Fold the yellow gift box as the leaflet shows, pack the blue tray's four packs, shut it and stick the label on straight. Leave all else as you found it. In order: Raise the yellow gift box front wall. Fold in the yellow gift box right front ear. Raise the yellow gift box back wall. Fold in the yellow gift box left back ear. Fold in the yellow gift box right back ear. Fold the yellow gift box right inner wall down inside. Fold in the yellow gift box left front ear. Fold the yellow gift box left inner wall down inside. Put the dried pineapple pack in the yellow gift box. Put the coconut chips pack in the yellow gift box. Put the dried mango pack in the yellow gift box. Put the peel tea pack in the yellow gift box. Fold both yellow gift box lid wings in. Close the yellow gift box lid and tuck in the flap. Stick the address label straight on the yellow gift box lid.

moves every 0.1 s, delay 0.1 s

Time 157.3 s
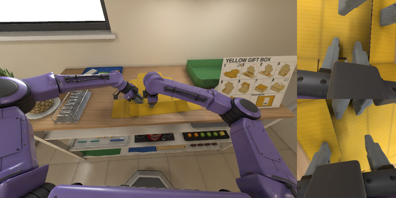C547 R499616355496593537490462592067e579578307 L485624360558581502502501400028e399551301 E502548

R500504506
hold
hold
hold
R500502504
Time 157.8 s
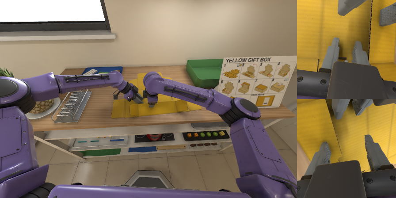C547 R499616355496593537490462592067e579578307 L485624360558581502502501400028e399551301 E502548

R501491498
R503479488e506486498 Le502503502
R511469475499500500500e513479495
R519467464497500499495e524475490
R530470457494500499500e532475485
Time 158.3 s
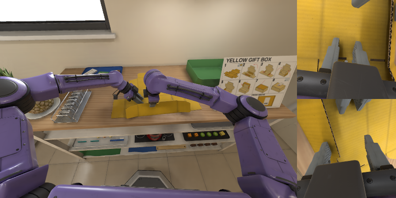C548 R502608348496593537490463592061e583572305 L486623359559581502502501400028e400551301 E502548

R538476455493500499493e538478480
R547485460e547490474
R555492466497500501493e553498466
R560498473e557506459
R563502476499499502493e557510451
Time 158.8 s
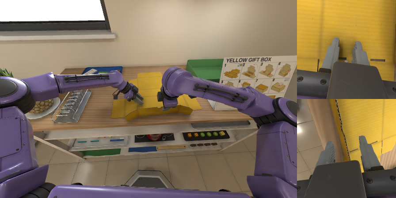C548 R521601333495594533490467594047e603569294 L485623359558581502502501400028e399551301 E502548

R564503478e555513445
R564504479500499501492e551511438
R562508480500500501500e545511434
R558516483500500501494e538511432
R546529489500500501500e528511441
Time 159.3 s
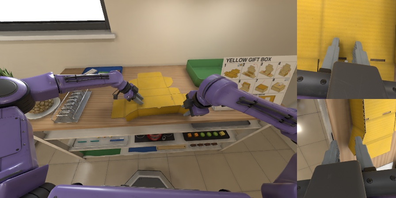C547 R546603324492594534490466593026e623574269 L485623359558581502502501400028e399551301 E502548

R534540495e519511453
R522546500e510510467
R515544503e505510478
R509532503
hold
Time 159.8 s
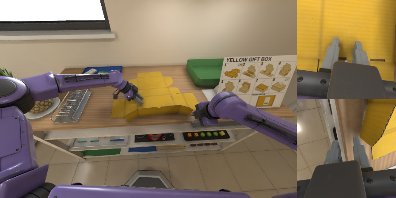C548 R556619323491594533490466593026e628577255 L485623359558581502502501400028e399550301 E502548

hold
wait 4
R500501502
R500501503
hold
hold
